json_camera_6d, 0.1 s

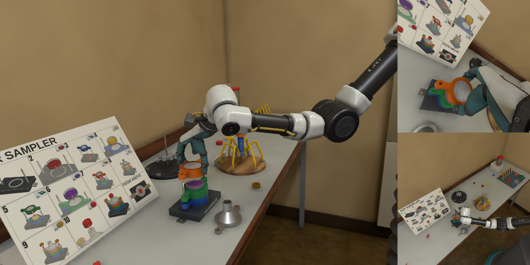R -15 99 857, 7 96 28, -73 -14 67, 68, tips 15 6 124, 24 90 125, 6 89 125, -10 43 56, -22 42 51. Base. Camera 461, -7 -96 -28
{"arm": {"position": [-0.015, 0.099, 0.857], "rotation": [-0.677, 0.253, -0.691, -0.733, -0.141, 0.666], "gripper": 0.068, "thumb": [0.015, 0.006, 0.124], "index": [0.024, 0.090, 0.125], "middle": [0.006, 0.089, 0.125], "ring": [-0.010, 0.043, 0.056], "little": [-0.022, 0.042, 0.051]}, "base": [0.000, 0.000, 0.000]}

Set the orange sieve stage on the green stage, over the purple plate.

{"arm": {"position": [-0.013, 0.106, 0.860], "rotation": [-0.676, 0.263, -0.688, -0.733, -0.141, 0.666], "gripper": 0.053, "thumb": [0.016, 0.029, 0.122], "index": [0.024, 0.079, 0.125], "middle": [0.006, 0.076, 0.124], "ring": [-0.010, 0.043, 0.056], "little": [-0.021, 0.042, 0.051]}, "base": [0.000, 0.000, 0.000]}
